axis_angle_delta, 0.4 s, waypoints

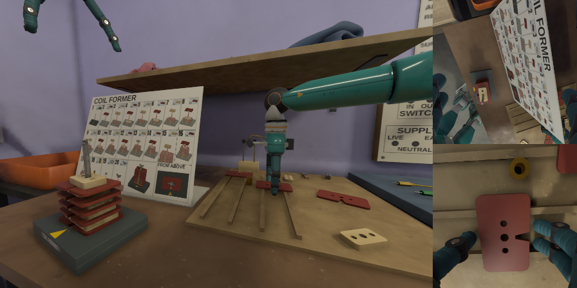R 578 -195 25, -1 1 -100, 93 -37 -1, 64, tips 0 -41 146, 12 40 147, -12 40 147. L 563 292 400, 14 -5 -99, 75 -64 14, 126, tips 0 75 145, 12 -74 147, -12 -74 147. Base. Head -3 6. Camera 183 -5 181, 99 -6 -10, -6 -100 0

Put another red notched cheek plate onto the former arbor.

right position: 0.0 0.1 -0.1; rotation: 0.95 -0.28 -0.15 0.1; gripper: 5.4; thumb: 0.0 0.5 0.0; index: 0.0 -0.5 0.0; middle: 0.0 -0.5 0.0
left position: 0.0 0.0 0.0
base: 0.0 0.0 0.0
head: -0.1 0.1
